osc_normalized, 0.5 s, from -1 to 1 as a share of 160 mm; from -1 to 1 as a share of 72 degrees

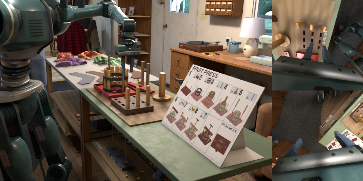R 382 -250 520, 0 0 -100, 0 100 0, 110. L 421 238 215, -1 0 -100, -83 -56 0, 30. Base. Camera 797 -1127 519, -23 93 -28, 97 24 1

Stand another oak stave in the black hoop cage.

[0.000, 0.000, 0.000, 0.000, 0.000, 0.000, -1.00, 0.075, -0.279, -0.437, 0.005, 0.001, 0.072, 0.46, 0.000, 0.000, 0.000]
